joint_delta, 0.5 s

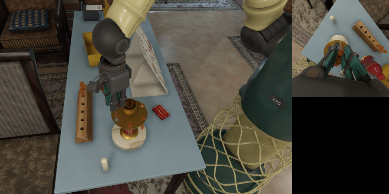R joints 153 11 4 109 -17 -44 7, 697 -267 267, 1 0 -100, 6 -100 0, 17. Torso joints 586. Base. Camera 850 91 747, -40 -52 -76, -84 53 7

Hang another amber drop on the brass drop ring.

R487501500503494515503483 B500500500
